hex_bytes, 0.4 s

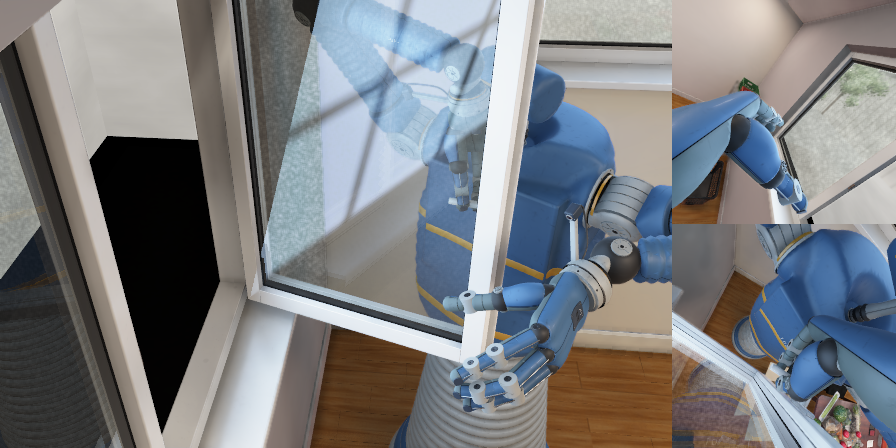R 267 937 1337, -1 83 -55, 36 52 78, 11, tips 26 60 196, 38 95 202, 6 97 201, -22 92 193. L 181 854 828, -95 30 2, 5 7 100, 154, tips 26 17 196, 37 -167 198, 7 -168 200, -22 -169 194. Camera 2359, -1 60 80, 100 2 0

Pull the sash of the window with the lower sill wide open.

7FF8027DB800800800DE27EC73382980C8D38177FA88180A7FF8678008008007FF800800800000800800800800800800800800800800800800
